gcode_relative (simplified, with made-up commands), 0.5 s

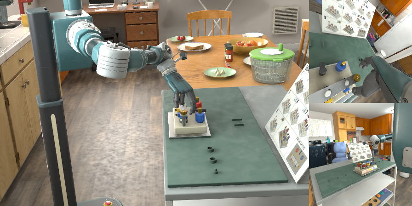R 367 -391 929, 0 1 -100, 35 -94 0, 67, tips 14 8 125, 24 89 125, 7 91 126, -10 40 62, -22 39 56. Base. Camera -213 -1800 1548, 29 88 -36, 94 -33 -5

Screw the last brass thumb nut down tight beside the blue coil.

G91 G1 X0.0 Y-0.5 Z80.2 A0.0 B0.0 C0.0 S75.4
M100 (thumb) 0.4 -1.4 -0.2
M100 (middle) -0.2 -2.0 0.2
M100 (ring) 0.0 0.0 2.3
M100 (little) 0.3 -0.1 1.5
M100 (base) 0.0 0.0 0.1
